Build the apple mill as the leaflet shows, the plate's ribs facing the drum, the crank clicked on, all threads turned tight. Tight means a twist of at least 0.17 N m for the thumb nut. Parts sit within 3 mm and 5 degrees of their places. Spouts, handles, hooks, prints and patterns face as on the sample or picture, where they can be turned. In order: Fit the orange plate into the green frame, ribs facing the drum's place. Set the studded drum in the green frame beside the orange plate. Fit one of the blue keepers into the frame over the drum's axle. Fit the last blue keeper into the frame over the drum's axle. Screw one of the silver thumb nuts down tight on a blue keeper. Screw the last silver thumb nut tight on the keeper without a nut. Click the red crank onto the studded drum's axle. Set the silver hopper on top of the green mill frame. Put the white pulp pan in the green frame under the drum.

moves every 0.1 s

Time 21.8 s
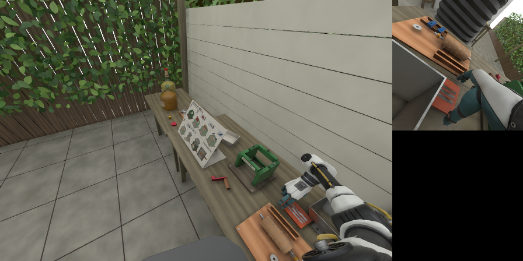C541 R620680319498600500408498460096t515491624i524602625m506603625r490540566l478539560e605600270 E485540

hold
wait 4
R498497499
hold
hold
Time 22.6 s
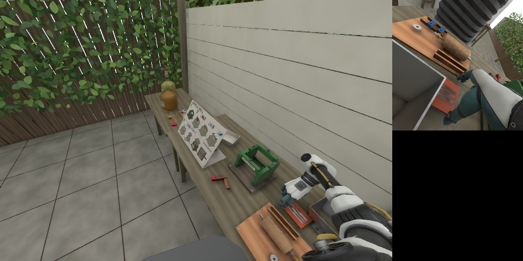C541 R620680319499600500408498460096t515491624i524602625m506603625r490540566l478539560e605600270 E485540

hold
R498499499
R498500499
R498501499
R498502500501500500500
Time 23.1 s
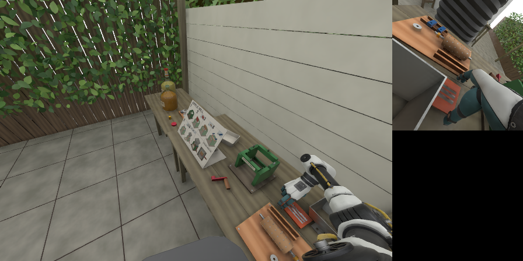C541 R620681319498600500408498460096t515491624i524602625m506603625r490540566l478539560e605601270 E485540

R498503500
R498503500
R498502500501500500500
R498502500
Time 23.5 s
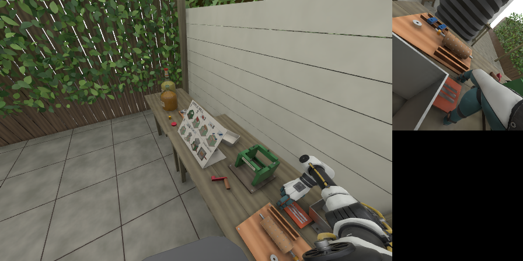C541 R620683320498600501408499460096t515491624i524602625m506603625r490540566l478539560e603602272 E485540

R498502499
R498501499
R499500499
R499500499
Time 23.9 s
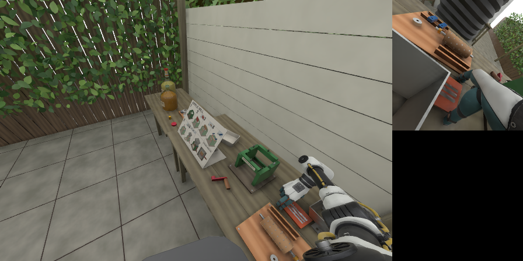C541 R620684320498600501408499460096t515491624i524602625m506603625r490540566l478539560e602603273 E485540

hold
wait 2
Rt500506500i500495500m500494500
R498498499501500499500
Ri500496500m500494500
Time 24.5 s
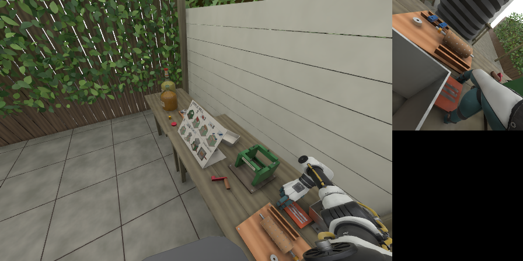C541 R620684320499600501408499460088t515495624i524597626m506599625r490540566l478539560e602603272 E485540

Rt500505500i500496500m500494501
Rt499501500i500495500
Rm500494500
Ri500501500m500495500
R499499499m500495500
Rm500495500
Rt500502500m500499500
